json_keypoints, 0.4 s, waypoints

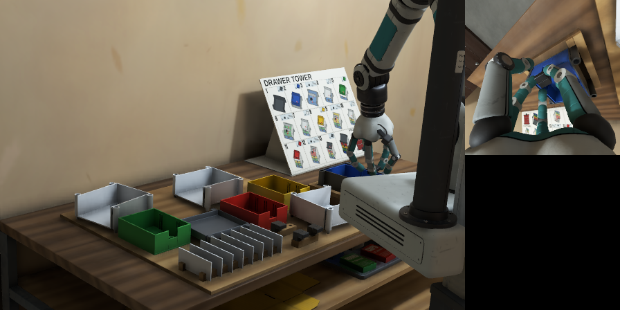R 595 -150 911, 9 -22 -97, 92 40 0, 54, tips 0 -36 146, 16 -6 152, 20 28 147, -20 28 147, -17 -5 151. Base. Camera -932 890 1447, 89 -37 -28, -37 -93 5
{"arm": {"points": [584.1, -123.8, 1027.5, 561.4, -164.7, 911.0, 629.4, -135.2, 911.0], "thumb": [0.0, -36.2, 146.3], "index": [16.4, -6.2, 151.5], "middle": [20.0, 27.7, 146.5], "ring": [-20.2, 28.4, 146.6], "little": [-17.2, -4.8, 151.1]}, "base": [0.0, 0.0, 0.000]}

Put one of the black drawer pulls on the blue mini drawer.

{"arm": {"points": [584.3, -122.9, 1020.9, 560.8, -163.8, 904.5, 628.7, -133.7, 903.9], "thumb": [0.0, -36.3, 146.3], "index": [9.9, -5.3, 149.0], "middle": [19.9, 27.8, 146.5], "ring": [-20.3, 29.0, 145.9], "little": [-11.0, -3.6, 148.1]}, "base": [-0.1, -0.2, 0.000]}
